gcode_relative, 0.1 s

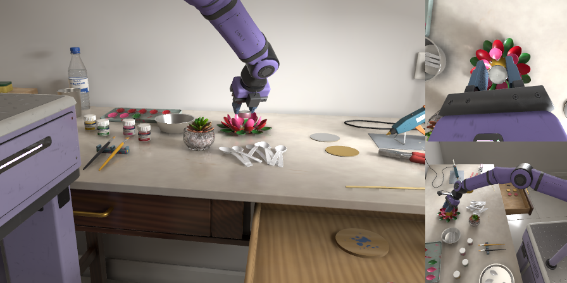R 596 762 184, -26 59 -77, 91 41 0, 37. Camera 688 -347 435, -15 94 -31, 99 16 0

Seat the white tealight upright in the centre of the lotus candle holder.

G91 G1 X-0.8 Y1.1 Z-7.0 A0.0 B0.0 C0.0 S34.5
